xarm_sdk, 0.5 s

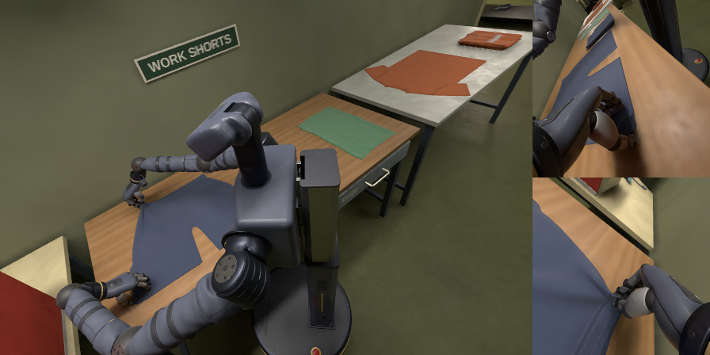R 736 -233 183, 0 0 -100, 79 62 0, 0, tips 16 35 125, 22 50 126, 4 50 126, -12 47 122, -28 49 110. L 550 164 146, -3 -3 -100, 64 77 -4, 53, tips 16 -10 124, 21 -78 126, 4 -78 126, -13 -78 121, -28 -78 109. Base. Camera -96 445 1013, 19 -70 -69, -98 -11 -16
right.set_servo_cartesian([736.1, -232.6, 182.8, 180.0, 0.1, 128.3])
right.set_gripper_position(0)
right.move_thumb(16.0, 35.3, 124.6)
right.move_index(21.8, 50.0, 125.6)
right.move_middle(3.8, 50.3, 126.0)
right.move_ring(-12.4, 47.3, 122.1)
right.move_little(-27.7, 49.2, 109.6)
left.set_servo_cartesian([549.9, 164.2, 145.9, -177.5, -0.1, 140.1])
left.set_gripper_position(469)
left.move_thumb(16.5, -9.9, 124.4)
left.move_index(20.9, -77.7, 125.6)
left.move_middle(4.0, -78.1, 125.6)
left.move_ring(-12.6, -77.8, 121.5)
left.move_little(-27.7, -77.5, 108.9)
base.move(0.0, 0.0, 0.0)

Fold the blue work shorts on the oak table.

right.set_servo_cartesian([737.0, -232.8, 182.0, 180.0, 0.1, 128.3])
right.move_thumb(21.6, 79.0, 99.0)
right.move_index(17.3, 23.5, 111.4)
right.move_middle(4.7, 36.8, 118.1)
right.move_little(-27.6, 49.1, 109.7)
left.set_servo_cartesian([550.2, 158.3, 142.8, -176.4, -0.2, 140.3])
left.set_gripper_position(314)
left.move_thumb(14.8, -17.0, 124.5)
left.move_index(20.9, -66.4, 125.7)
left.move_middle(4.1, -66.9, 125.8)
left.move_ring(-12.5, -68.0, 121.5)
left.move_little(-27.8, -66.8, 108.9)
